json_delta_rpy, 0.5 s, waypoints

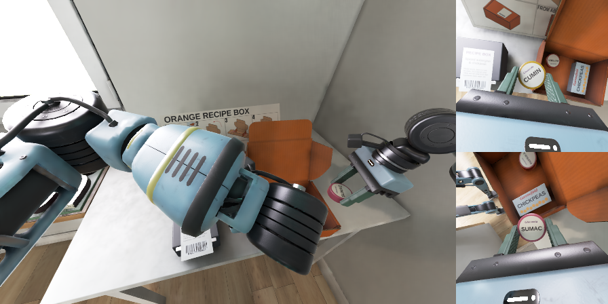R 447 -305 152, 4 31 -95, 99 -13 0, 53. L 400 -51 151, 54 7 -84, 13 -99 0, 53. Base. Head 0 41. Camera 212 -1 499, 75 0 -66, 0 -100 0

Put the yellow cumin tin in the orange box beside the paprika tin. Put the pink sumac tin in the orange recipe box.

{"right": {"position": {"x": -0.5, "y": 0.8, "z": 0.6}, "rotation": {"roll": -0.1, "pitch": 0.0, "yaw": 0.0}, "grip": 0.46}, "left": {"position": {"x": 23.2, "y": -74.4, "z": -46.9}, "rotation": {"roll": -0.4, "pitch": 3.3, "yaw": -1.3}, "grip": 0.46}, "base": {"forward": -0.3, "left": 0.7, "turn_left": 0.0}, "head": {"pan": -0.1, "tilt": 0.0}}
